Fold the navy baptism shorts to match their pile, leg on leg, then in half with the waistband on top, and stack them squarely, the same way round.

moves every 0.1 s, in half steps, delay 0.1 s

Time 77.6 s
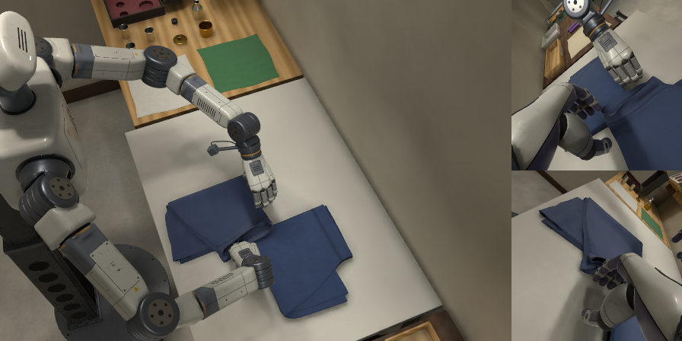C556 R482881420498600505461494592047t515516624i521578626m504578625r487579621l473580609e438798353 L493852464500600500461500592047t515484624i521422626m504422625r488422622l473419609e424794538

hold
R501496502 L500498500
R500486500e501486502 L500486500e502482499
R500472500e501470502 L500470500e500466500
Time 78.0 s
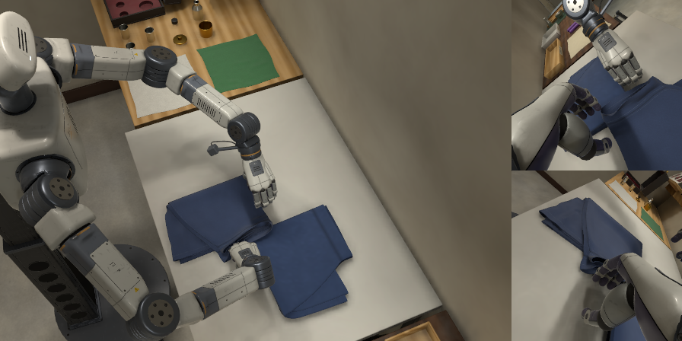C556 R482881420498600505461494592047t515516624i521578626m504578625r487579621l473580609e438798353 L493852464500600500461500592047t515484624i521422626m504422625r488422622l472419609e424794539

R500458500e500458500 L500456500e500454500
R498446501e500452497 L500448500e501452502
R498446501e499452496 L500446500e501452502
R500450500e500454497 L500450500e501454502
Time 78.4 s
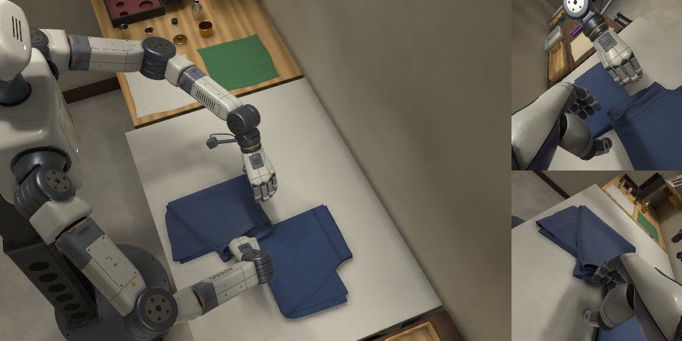C556 R482871420498600505461494592047t515516624i521578626m504578625r487579621l473580609e438791353 L494842464500600500461500592047t515484624i521422626m504422625r488422622l472419609e424786539

R500458500e500458500 L500458500e500458500
R502460499e500458500 L500460500e500458500
R500460500e500460503 L500462500e500460500
R500458500e500458500 L500458500e500458500
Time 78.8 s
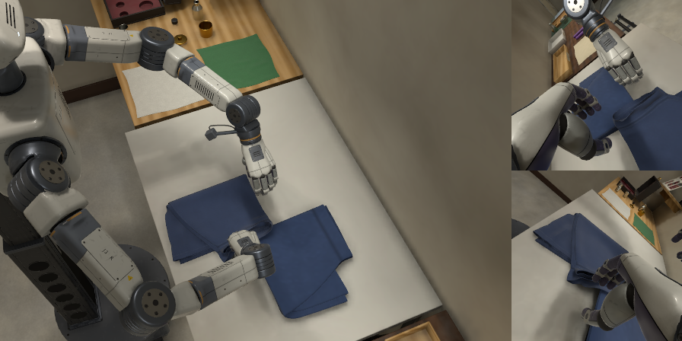C556 R482862420498600505461494592047t515516624i521578626m504578625r487579621l473580609e438782352 L494833464500600500461500592047t515484624i521422626m504422625r488422622l473419609e425777539

R500456500e500458500 L500456500e500458500
R500458500e500458500 L499458498e500458500
R500462500e500460503 L500462500e499460498
R499474498e502464506 L500474500e498464497
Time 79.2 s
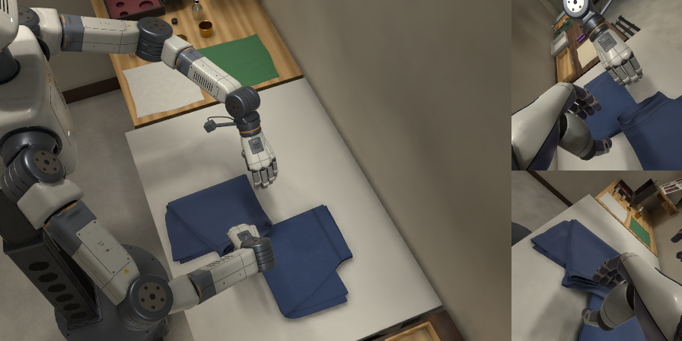C556 R482854420498600505461494592047t515516624i521578626m504578625r487579621l473580609e438773352 L493825464500600500461500592047t515484624i521422626m504422625r488422622l473419609e425768539

R500486500e501480504 L500486500
hold
hold
hold
